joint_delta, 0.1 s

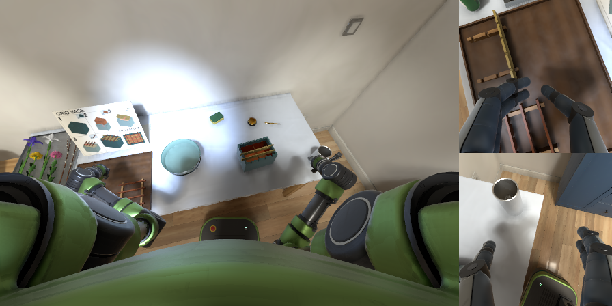R joints 38 -17 134 23 -78 103, 381 -446 217, 19 -49 -85, -86 -49 9, 126, tips 0 -75 146, 12 74 147, -12 74 147. L joints 61 8 92 28 -68 96, 363 683 111, 0 43 -90, 98 -17 -8, 17, tips 0 17 146, 12 -16 147, -12 -16 146. Torso joints 662. Base. Camera 97 1 909, 48 0 -88, 0 -100 0

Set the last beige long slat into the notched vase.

R500500500499500500500i500500500m500500500 L547550412469565540501t500500500i500499500m500500500 B500500500
